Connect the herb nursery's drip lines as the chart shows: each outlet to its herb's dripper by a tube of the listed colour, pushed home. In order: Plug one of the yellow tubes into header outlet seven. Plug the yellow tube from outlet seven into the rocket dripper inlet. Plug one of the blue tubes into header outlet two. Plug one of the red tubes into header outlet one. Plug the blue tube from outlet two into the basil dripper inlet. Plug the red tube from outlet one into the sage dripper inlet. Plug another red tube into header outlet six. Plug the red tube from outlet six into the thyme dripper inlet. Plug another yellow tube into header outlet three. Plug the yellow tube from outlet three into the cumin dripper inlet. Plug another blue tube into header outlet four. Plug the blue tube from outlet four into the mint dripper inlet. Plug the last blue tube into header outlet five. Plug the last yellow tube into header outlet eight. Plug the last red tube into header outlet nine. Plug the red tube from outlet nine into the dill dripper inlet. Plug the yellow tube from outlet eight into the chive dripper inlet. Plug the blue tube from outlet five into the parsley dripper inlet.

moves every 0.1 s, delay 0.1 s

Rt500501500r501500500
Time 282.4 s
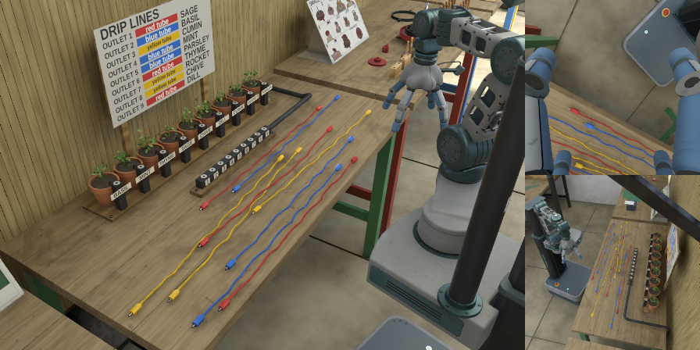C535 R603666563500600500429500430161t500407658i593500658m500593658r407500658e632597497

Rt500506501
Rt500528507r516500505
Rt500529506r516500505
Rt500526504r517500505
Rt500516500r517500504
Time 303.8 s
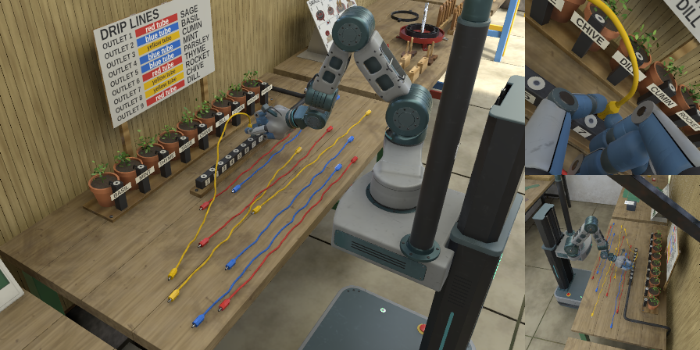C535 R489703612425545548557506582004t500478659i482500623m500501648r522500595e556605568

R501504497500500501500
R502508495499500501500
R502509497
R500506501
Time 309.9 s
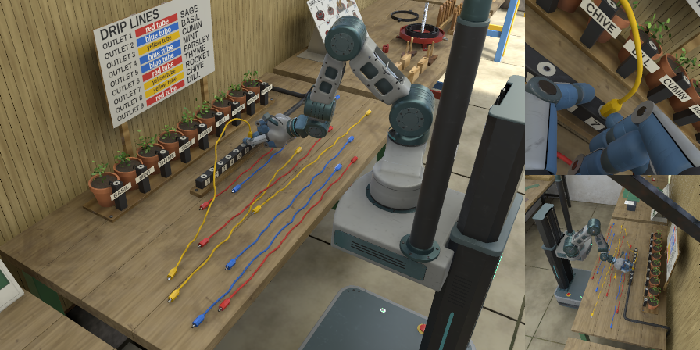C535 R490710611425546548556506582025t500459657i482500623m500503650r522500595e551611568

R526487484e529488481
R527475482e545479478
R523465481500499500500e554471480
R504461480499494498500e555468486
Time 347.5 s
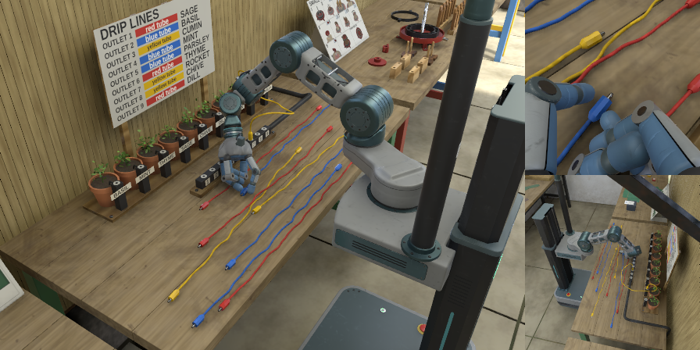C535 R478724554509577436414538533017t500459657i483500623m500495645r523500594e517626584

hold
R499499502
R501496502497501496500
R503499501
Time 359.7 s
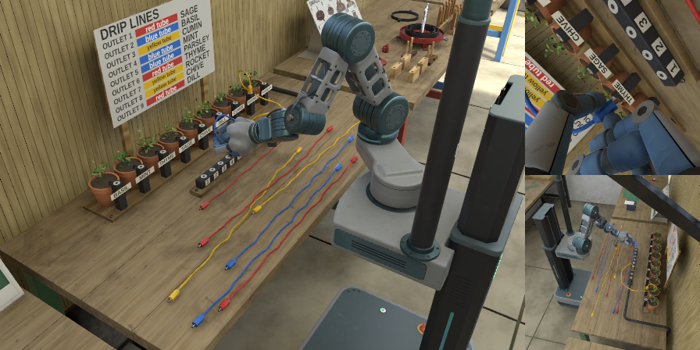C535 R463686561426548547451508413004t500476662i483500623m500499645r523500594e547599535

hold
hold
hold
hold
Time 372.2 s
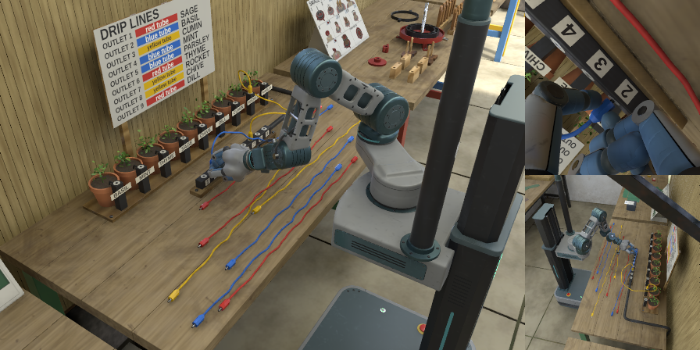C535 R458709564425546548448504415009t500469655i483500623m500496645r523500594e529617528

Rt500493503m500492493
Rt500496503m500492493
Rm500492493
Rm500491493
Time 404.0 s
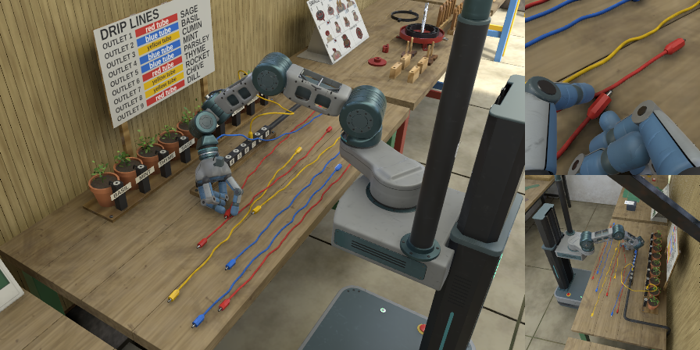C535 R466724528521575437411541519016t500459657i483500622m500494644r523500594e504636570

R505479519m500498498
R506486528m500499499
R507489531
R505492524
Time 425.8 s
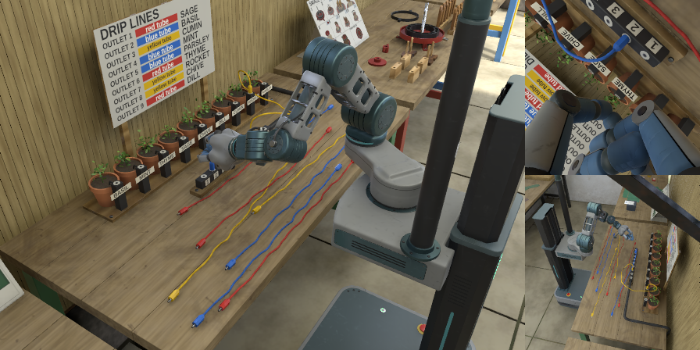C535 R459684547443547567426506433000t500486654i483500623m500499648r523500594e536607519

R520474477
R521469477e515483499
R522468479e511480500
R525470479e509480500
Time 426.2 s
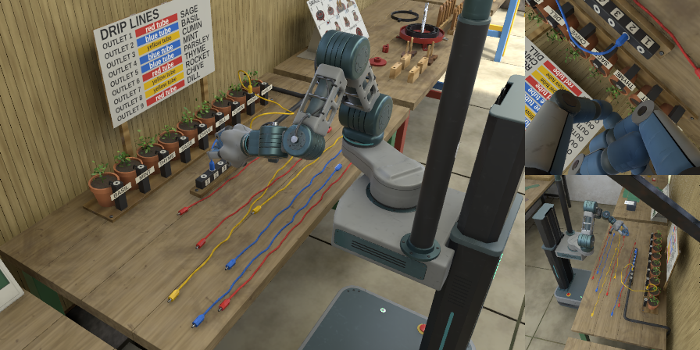C535 R467674537443547567427506432000t500486654i483500623m500499648r523500594e543601518

R527474481e508484500
R522481486e505490500
R514488491501501499500e500492499
R510491493e492488497
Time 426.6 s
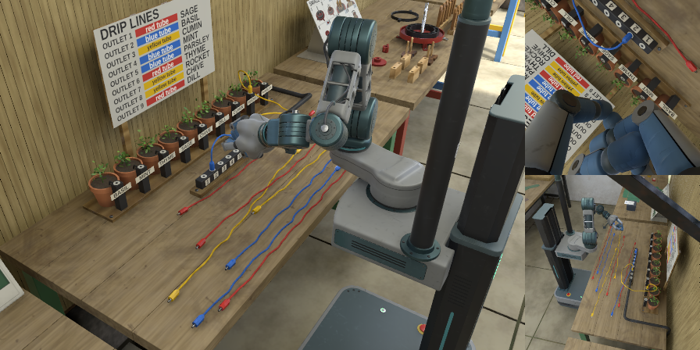C535 R478664530442547566427506432000t500486654i483500623m500499648r523500594e547594519

R508493494e490487497
R504497496
hold
hold
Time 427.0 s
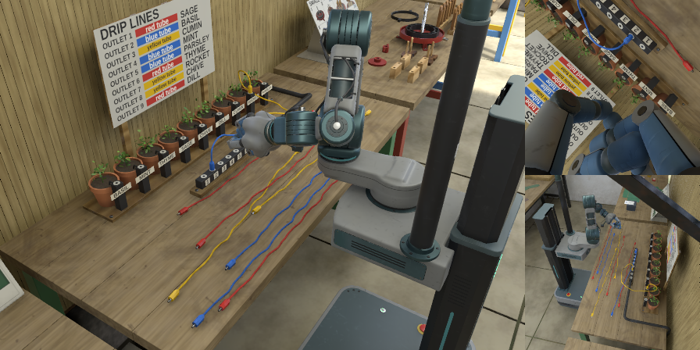C535 R481661527443547567427507432000t500486654i483500623m500499648r523500594e544590518

hold
hold
hold
Rt500493502m500494496
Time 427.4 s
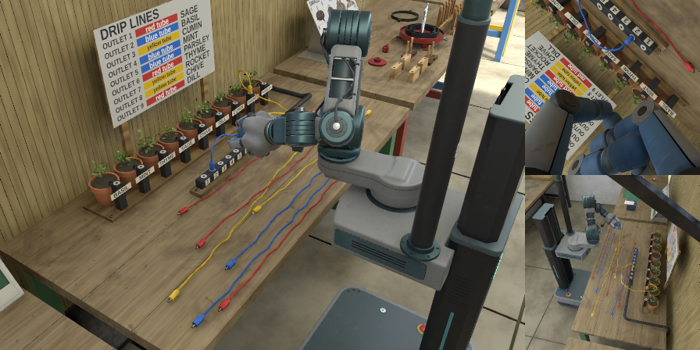C535 R481661528443547567426507433000t500486654i483500623m500499648r523500594e544590518

Rt500488501m500494495
Rt500488501
Rt500488501m500497497
Rt500485502
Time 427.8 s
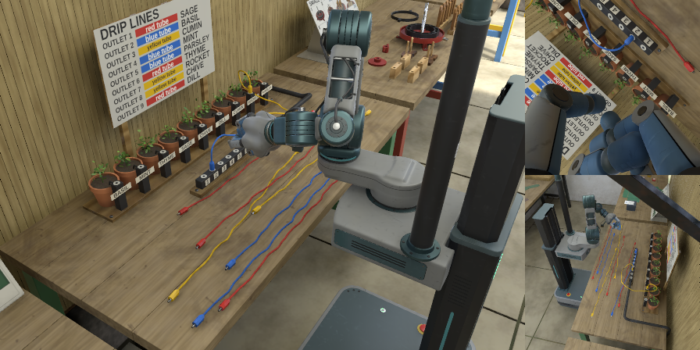C535 R481661528443547567426507433001t500475655i483500622m500495645r523500594e544590518

Rt500486502
hold
hold
hold
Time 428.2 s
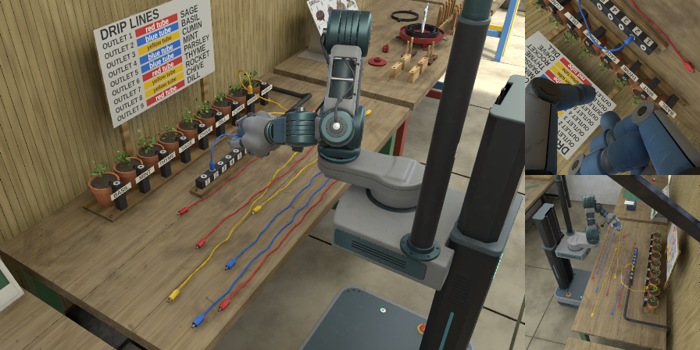C535 R481661527443547567426507433016t500460657i483500622m500495645r523500594e544590518

hold
R497504503495505499500
R494509506489511498500
R490513509484516497500
R489515511481519497500
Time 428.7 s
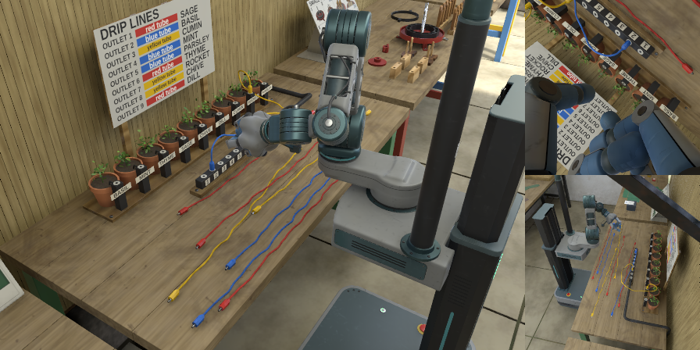C535 R480663529449553568421504438017t500460657i483500622m500495645r523500594e543590519

R488516510480520497500
R488516509480520496500
R488517507479520496500
R487517506479520496500
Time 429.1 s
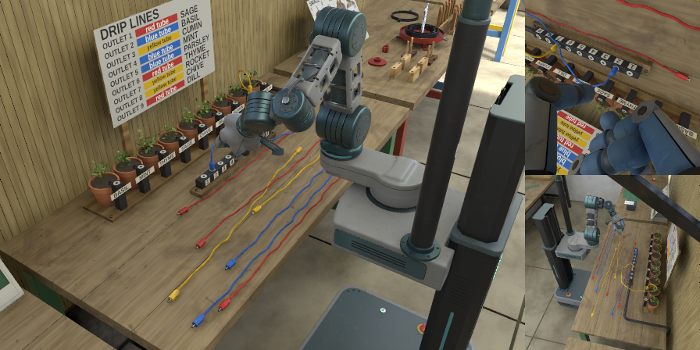C535 R476670532472573562407495464017t500459657i483500622m500495645r523500594e539591522

R487517505479520496500
R486517504479520497500
R485517504479520497500
R484518504478520497500
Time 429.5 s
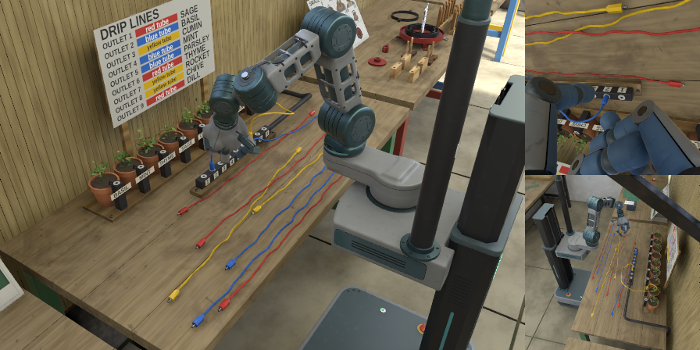C535 R470678534493590543400494496017t500459657i483500622m500495645r523500594e533592527

R483518504478520496500
R482518504478520496500
R480518505478520497500
R479519506478520497500
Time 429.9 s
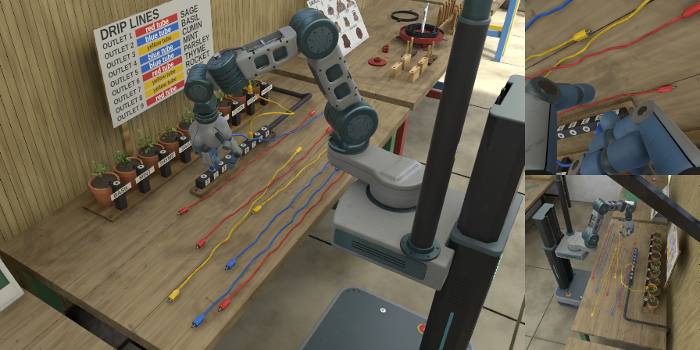C535 R463686534507599514404503526017t500459657i483500622m500495645r523500594e525596535

R479519508478521497500
R478519510478521496500
R476520512478521496500
R475522513478520497500
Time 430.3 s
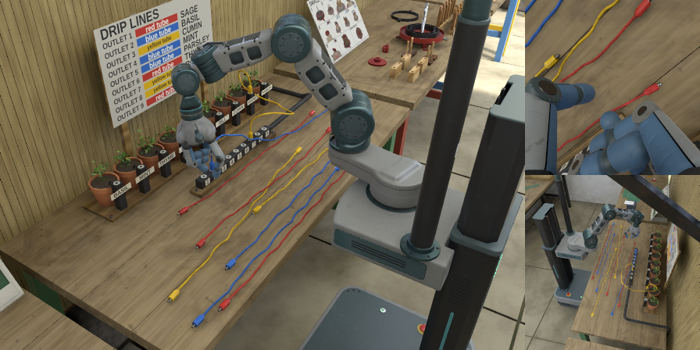C535 R454694537512598483416519551017t500459657i483500622m500495645r523500594e513604548

R478527513480518497500
R482532511483515498500
R490533505490509499500
R497527500
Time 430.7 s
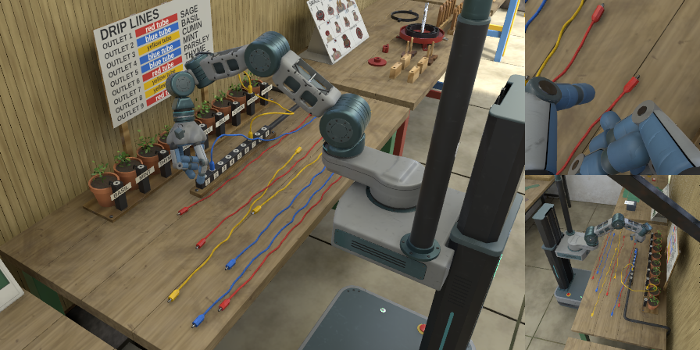C535 R445704542508589455432538563017t500459657i483500622m500495645r523500594e499620561

R500515499
hold
hold
hold
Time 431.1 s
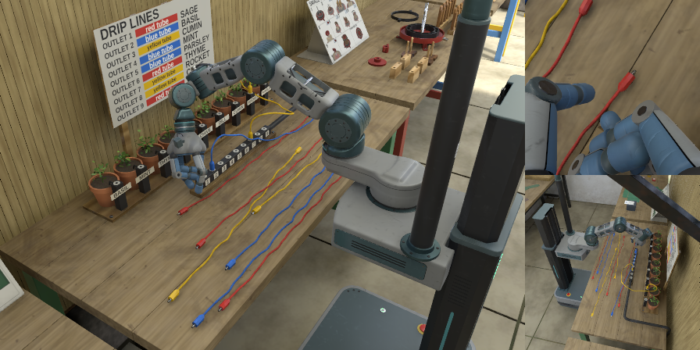C535 R444712542507587452434540564017t500459657i483500622m500495645r523500594e497625563

hold
R500500500499500500500
hold
hold
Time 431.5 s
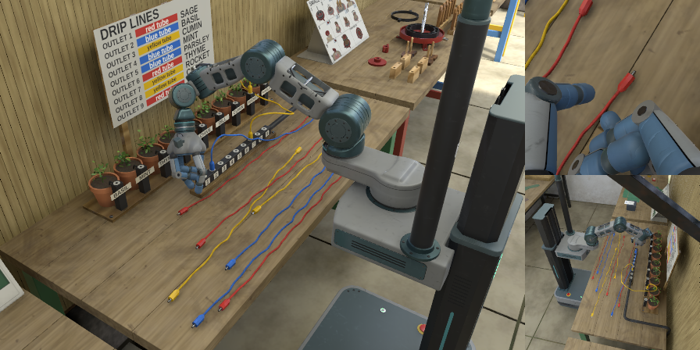C535 R444712542507587451434541563017t500459657i483500622m500495645r523500594e497625563

hold
R495505494500499500500
R489510488500498500500
R483516483500497500500
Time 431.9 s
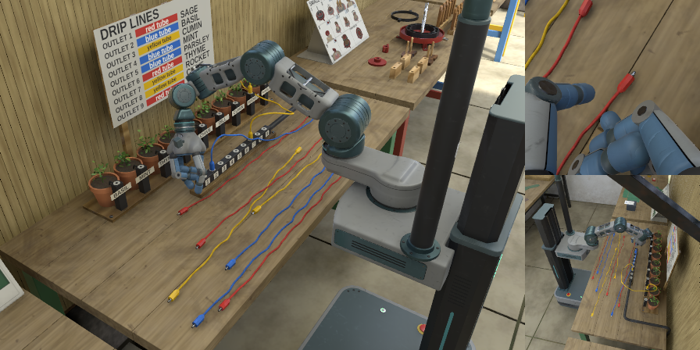C535 R443712541507587451434541563017t500459657i483500622m500495645r523500594e497626563

R482519482500497500500
R486521486500497500500
R492520491500498501500
R502515493499497502500
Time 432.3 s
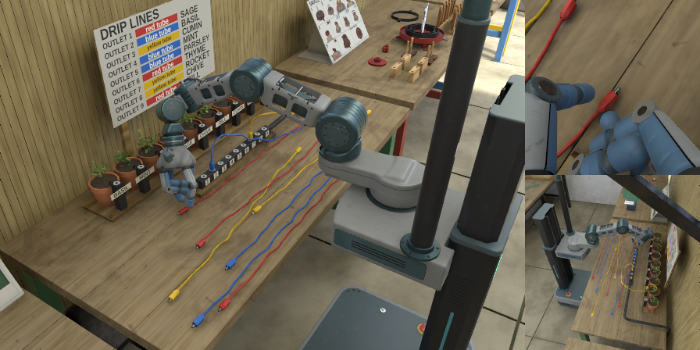C535 R437720534510587451431541560017t500459657i483500622m500495645r523500594e489637558

R509508492498495502500
R513503490497493503500
R515501488496492504500m500498498
R516500488494492504500e508495506
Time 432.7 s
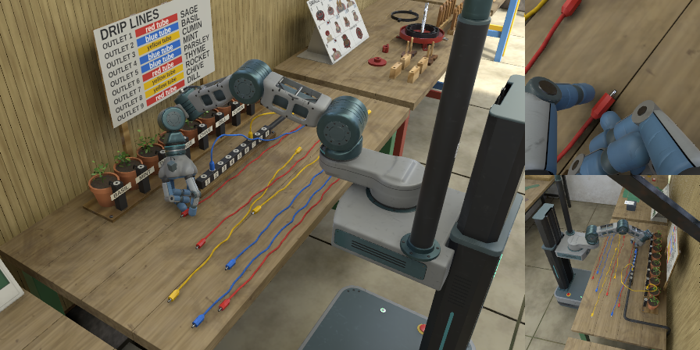C535 R439724531511586450426541554017t500459657i483500622m500495645r523500594e490636558

R515499488492493504500e507499508
R515500488491493504500m500498499
R515500487490493505500
R514500489491495504500
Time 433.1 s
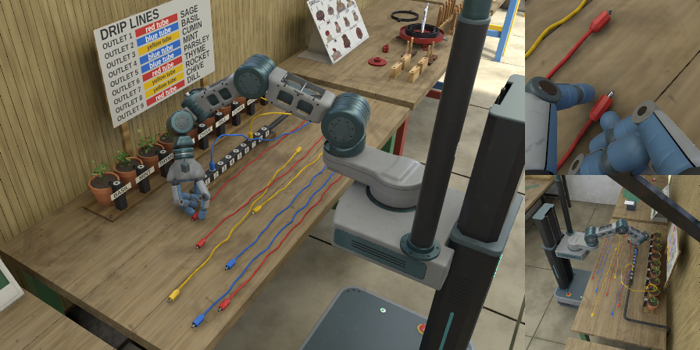C535 R446724525512581442418541541017t500459657i483500622m500495644r523500594e493634560

R511499493493496503500
R506499496496498502500
hold
hold
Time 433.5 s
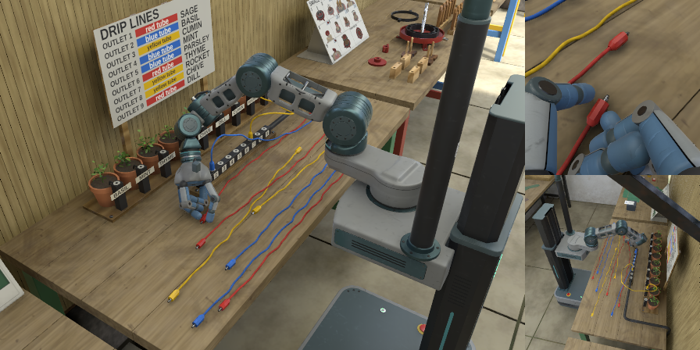C535 R450724522511575435414540532017t500459657i483500622m500495645r523500594e494634562

hold
hold
hold
hold
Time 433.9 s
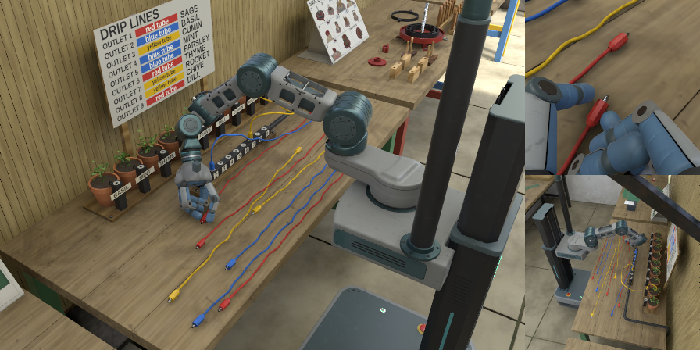C535 R450724522511575435414540532017t500459657i483500622m500495645r523500594e494634562

R498502502500494500500
R497503503500488499500
R498504502500491499500
R500502501500496500500
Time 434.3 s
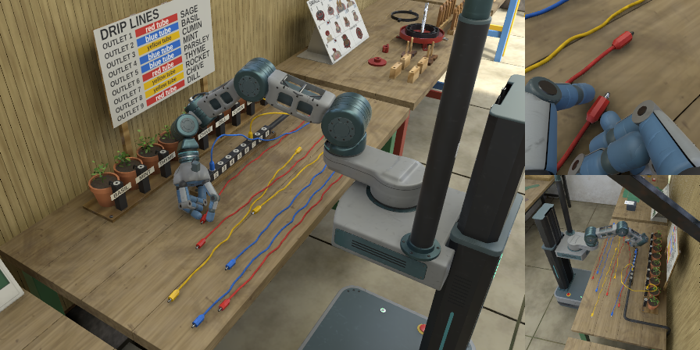C535 R450724523517575436412541525017t500459657i483500622m500495645r523500594e491639562

Rm500498498
Rm500497497
Rm500495496
Rm500495496
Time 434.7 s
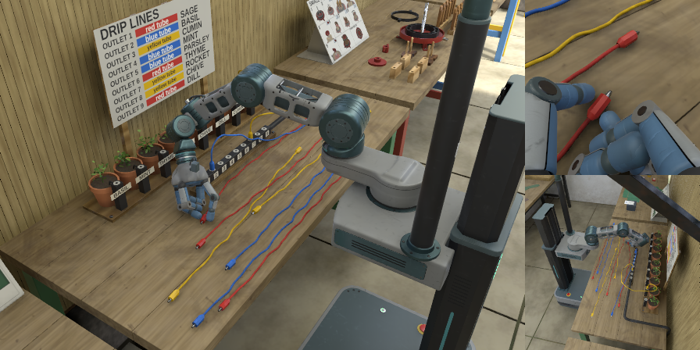C535 R450725523519575437411541521015t500459657i483500622m500494644r523500594e490641561

Rm500494496
Rt500507503m500499500
Rm500497498
Rt500509502m500496497
Rt500513499m500495496
Rt500514498m500494495
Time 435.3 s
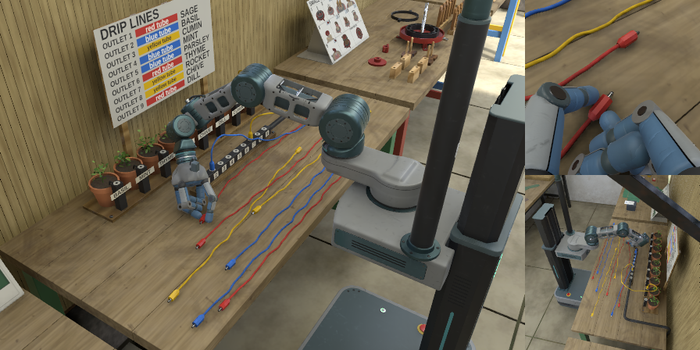C535 R450725523519575437411541522010t500465661i483500622m500494644r523500594e490641561

Rt500515497m500494494
Rm500493493
hold
Rm500492492
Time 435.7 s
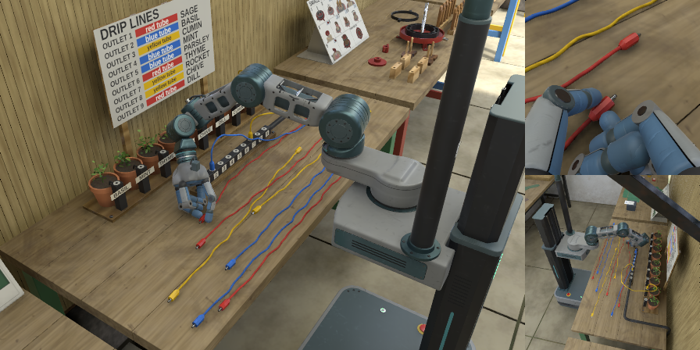C535 R451724523520575436411541521006t500469661i483500622m500494644r523500594e490641561

Rm500491492
hold
Rm500491493
hold
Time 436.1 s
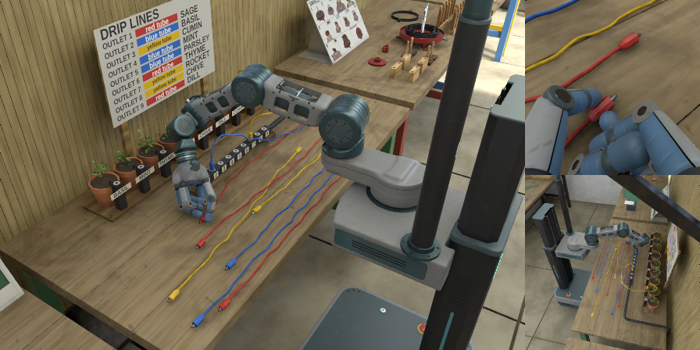C535 R451724523520575436412542521006t500469661i483500622m500494643r523500594e490641561

R497501500m500492494
R497492500
R498480500m500491493
R500466499
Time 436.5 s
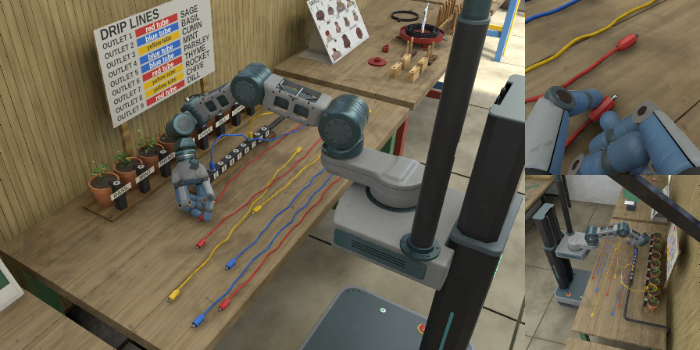C535 R450722523519575437411541522005t500471661i483500622m500494644r523500594e490640561

R500462499m500490492
R500475500m500490491
R500491500
R501499500
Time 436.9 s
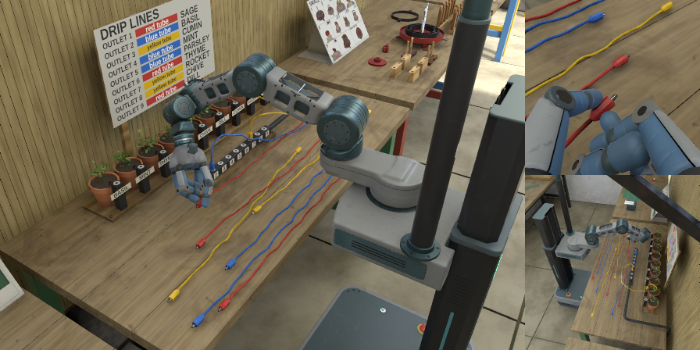C535 R450710523519575437411540522005t500471661i483500622m500494644r523500594e492633560

hold
hold
Rt500520493m500497498
Rt500522491m500496497
Rt500522490m500494495
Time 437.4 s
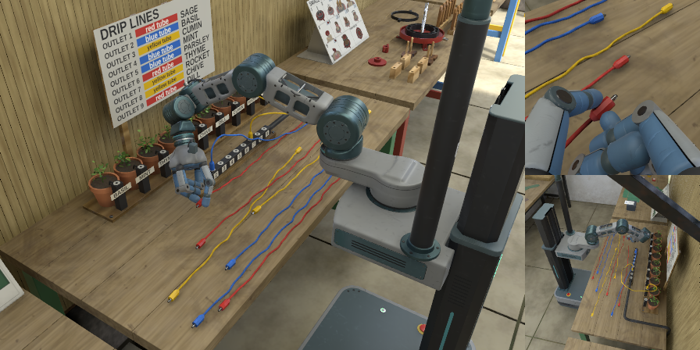C535 R450710523519575437411541522005t500472661i483500622m500495645r523500594e492633560

Rt500522490m500491493
Rt500521490
Rt500521490
hold
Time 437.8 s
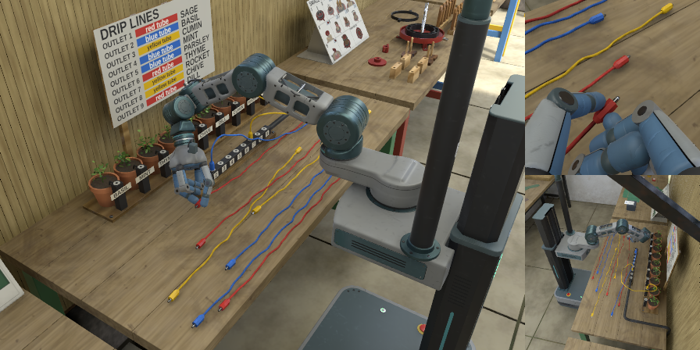C535 R450710523519575437411541522004t500476660i483500623m500499646r523500594e492633560

hold
hold
R503486502504497502500
R507471505509494504500
R511456507513491505500
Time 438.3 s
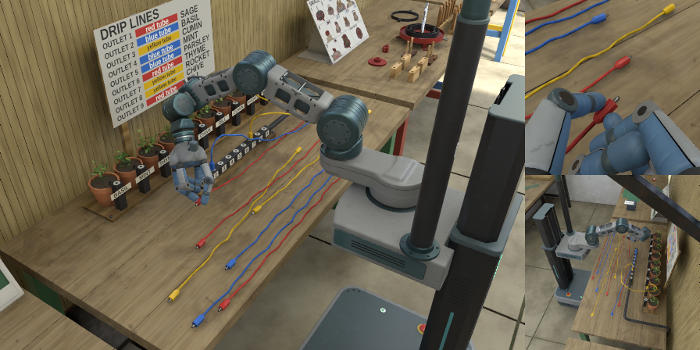C535 R451706523519578440410538521004t500476660i483500623m500499646r523500594e492631559

R513450509516489506500e526458486
R513452511518487507500
R514459514520486508500
R511474515519487508500e537476490
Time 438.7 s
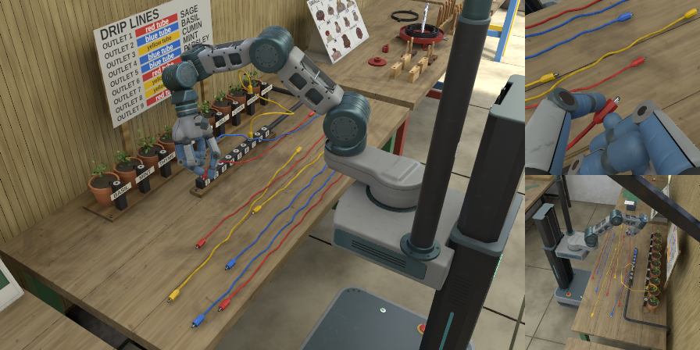C535 R456687529518591463404525513004t500476660i483500623m500499647r523500594e503613554

R509486514518488507500e537486492
R507492514517489506500e535494492
R505494511515490506500e530501490
R503496509513491506500e526505486
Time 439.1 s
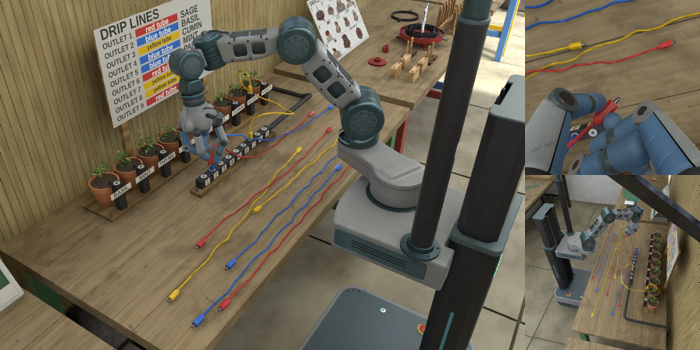C535 R459681535513599490401513501004t500477659i483500623m500500647r523500594e518606551

R502498509512491506500e520500481
R502499510514490506500e513491475
R502500514519488508500
R501501517524485510500
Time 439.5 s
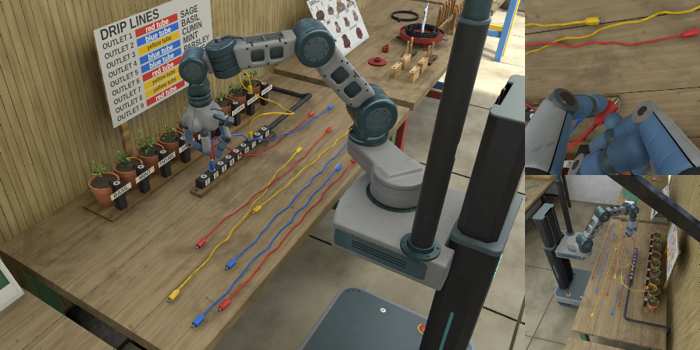C535 R460681540504600508401505489004t500478659i483500623m500501648r523500594e527605544

R501501519526484510500
R499501517526484510500
R496503513526484510500
R495504510526483510500
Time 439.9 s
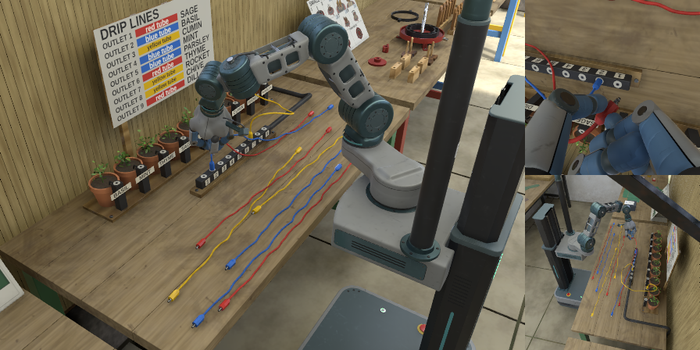C535 R460681548485591539406498467004t500478659i483500623m500501648r523500594e532600536

R495506508525483510500
R495508505524484510500
R495511501524484510500
R495512498523485510500
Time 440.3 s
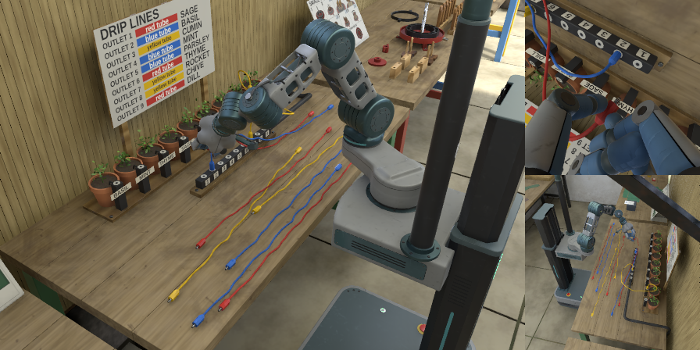C535 R457683552461569561416501445004t500479659i483500623m500501648r523500594e534600530

R496512497520487509500
R497509497514490506500
R498505498507495503500
hold
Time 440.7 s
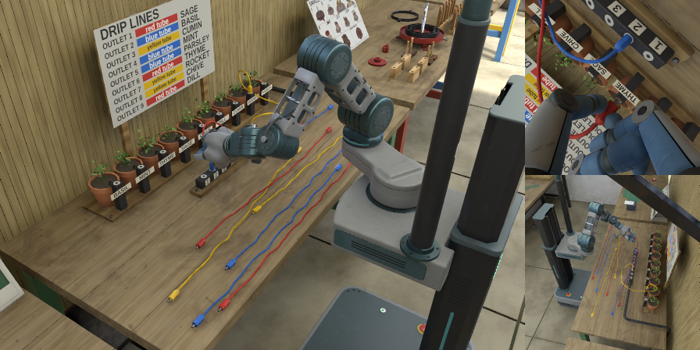C535 R455686551444548567426508433004t500479659i483500623m500501648r523500594e532606521

hold
hold
hold
hold
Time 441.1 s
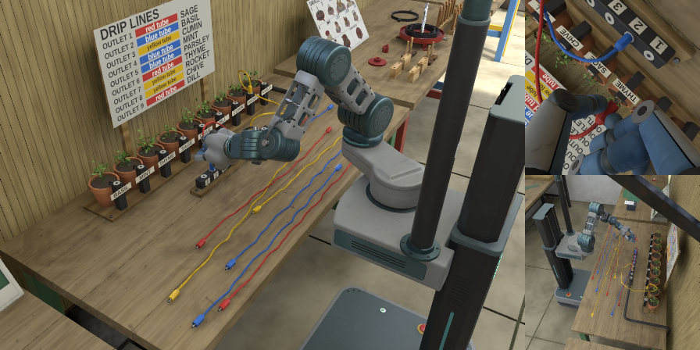C535 R455686551444548568426508433004t500479659i483500623m500501648r523500594e532607520

hold
hold
R498509503e498507500
R495519506
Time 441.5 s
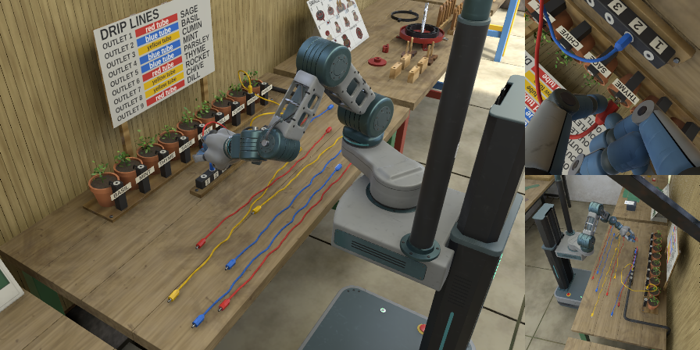C535 R455686551444548567426508433004t500479659i483500623m500501648r523500594e532607520

R494524508501499500500
R494524508
R495523508
R495521507
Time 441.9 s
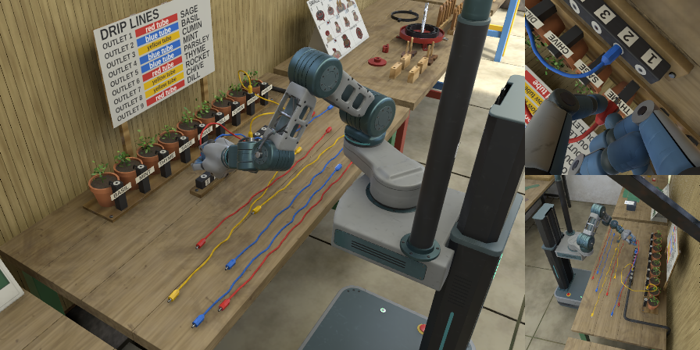C535 R452696554443547568427508433004t500479659i483500623m500501648r523500594e527613519

R496514504
R499505502
hold
hold
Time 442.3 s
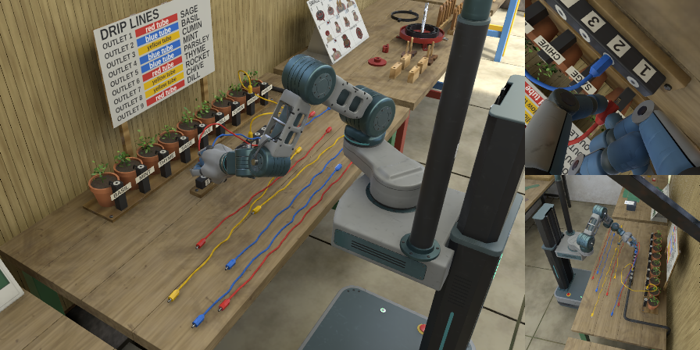C535 R451701556443547567427508433004t500479659i483500623m500501648r523500594e524617518

hold
hold
hold
hold
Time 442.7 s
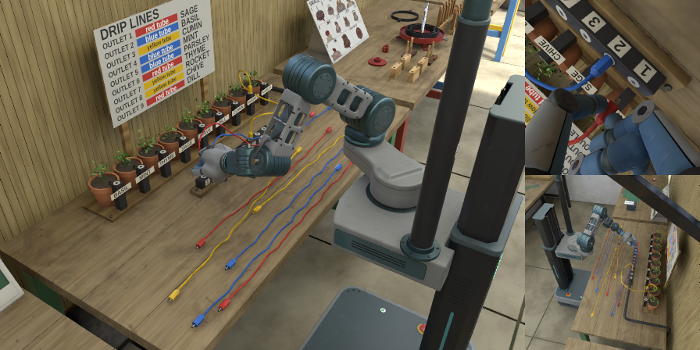C535 R451701556443547567427508432004t500479659i483500623m500501648r523500594e524617518

hold
hold
hold
hold
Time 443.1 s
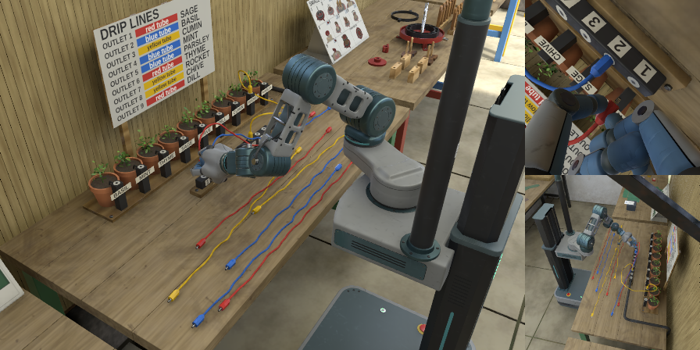C535 R451701556443547567427508432004t500479659i483500623m500501648r523500594e524617518

hold
hold
R501508500
R502516500499500500500
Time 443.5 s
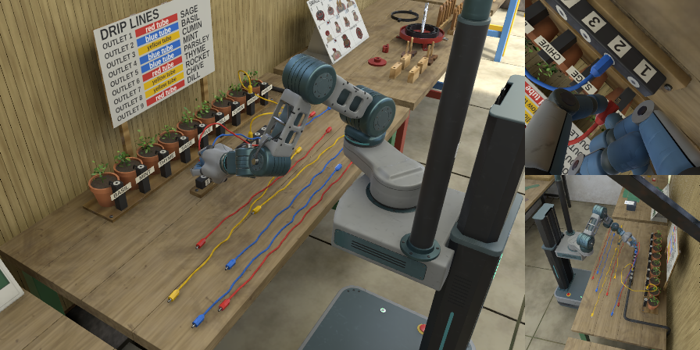C535 R451701556443547567427508432004t500479659i483500623m500501648r523500594e524617518

R502515500
R501509500
R500506500
R500505500
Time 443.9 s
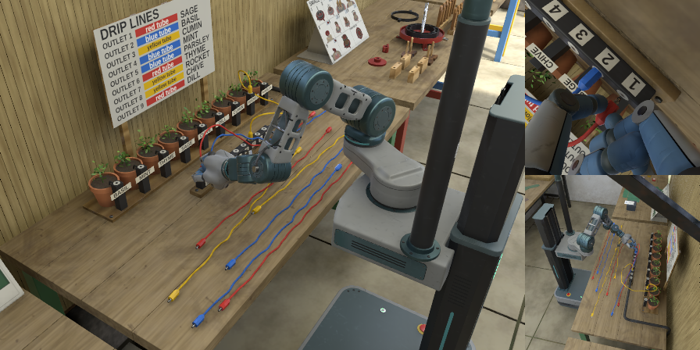C535 R452706556443548567427507432004t500479659i483500623m500501648r523500594e522620517

R500504500
R500503500
R500503500
R500503500
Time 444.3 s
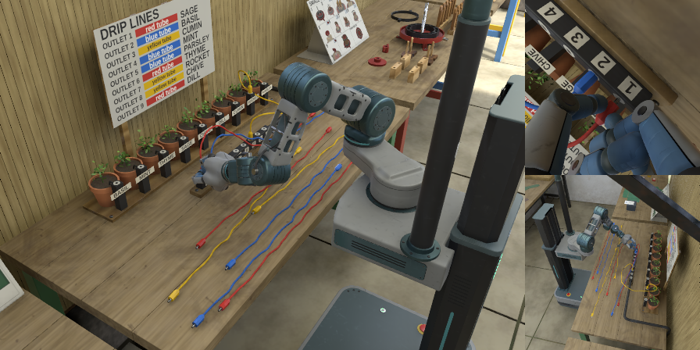C535 R452708556443548567427507432004t500479659i483500623m500502649r523500594e521621516

hold
hold
hold
R500505500
